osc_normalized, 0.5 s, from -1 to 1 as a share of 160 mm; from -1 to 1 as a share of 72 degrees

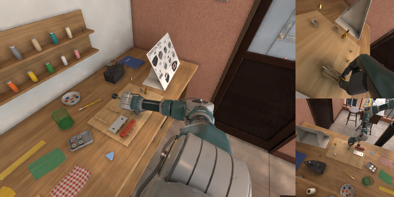R 422 -530 33, -1 0 -100, 0 -100 0, 0, tips 15 38 124, 16 59 125, 6 44 70, -10 40 61, -20 39 55. Base. Head -60 45. Camera 93 -76 710, 36 -61 -71, -86 -51 0

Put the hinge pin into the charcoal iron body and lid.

[-0.003, -0.004, 0.037, 0.000, 0.000, 0.000, 1.00, 0.000, 0.000, 0.000, 0.000, 0.000, 0.000, 0.001, 0.002, -0.027, 0.001, 0.005, -0.026, -0.006, 0.007, -0.016, 0.000, 0.000, 0.000, 0.000, 0.000]
